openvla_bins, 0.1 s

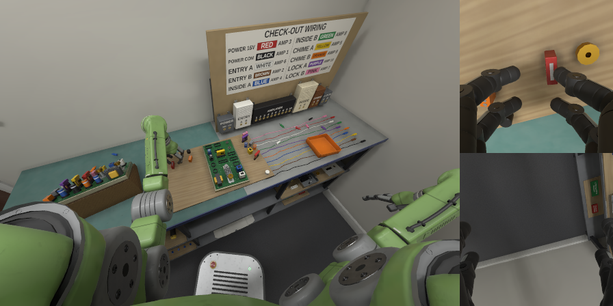R 565 235 562, 0 62 79, -12 -78 61, 126, tips 18 -74 147, 18 74 147, -18 74 147, -18 -74 147. L -290 33 804, 2 55 83, -100 0 2, 33, tips 19 24 147, 18 -24 146, -18 -23 146, -18 24 146. Base. Camera 714, 0 -62 -79

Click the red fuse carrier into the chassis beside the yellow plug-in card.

128 128 128 128 128 128 255 128 128 128 128 128 128 128 128 128 128 128 128 125 128 130 128 125 124 67 128 128 128 128 128 128 128 128 128 128 128 128 128 128 128
